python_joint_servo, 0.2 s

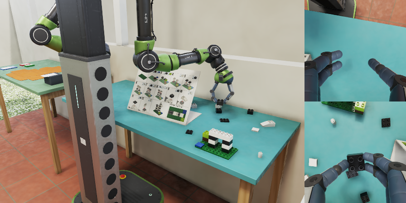R joints 29 -8 104 -34 -74 -143, 345 -459 150, -23 -7 -97, -37 93 3, 25, tips 0 -20 144, 12 22 146, -12 23 146. L joints -21 -50 127 -36 -96 -62, 131 270 137, -1 0 -100, -8 100 0, 50, tips 0 34 145, 12 -33 146, -12 -33 146. Torso joints 762. Base. Camera -718 -1000 581, 68 65 -35, 68 -73 -2
right.servo_j([0.498, -0.138, 1.821, -0.594, -1.290, -2.488])
right.gripper.move(0.025)
right.move_thumb(0.000, -0.020, 0.144)
right.move_index(0.012, 0.022, 0.146)
right.move_middle(-0.012, 0.023, 0.146)
left.servo_j([-0.364, -0.874, 2.217, -0.623, -1.669, -1.090])
left.gripper.move(0.050)
left.move_thumb(0.000, 0.034, 0.145)
left.move_index(0.012, -0.033, 0.146)
left.move_middle(-0.012, -0.033, 0.146)
torso.move(0.762)
base.move(0.000, 0.000, 0.000)

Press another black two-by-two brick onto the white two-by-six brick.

right.servo_j([0.682, -0.172, 1.860, -0.566, -1.252, -2.571])
right.gripper.move(0.010)
right.move_thumb(0.000, 0.009, 0.130)
right.move_index(0.012, -0.004, 0.135)
right.move_middle(-0.012, -0.004, 0.135)
left.move_index(0.012, -0.033, 0.147)
left.move_middle(-0.012, -0.033, 0.147)
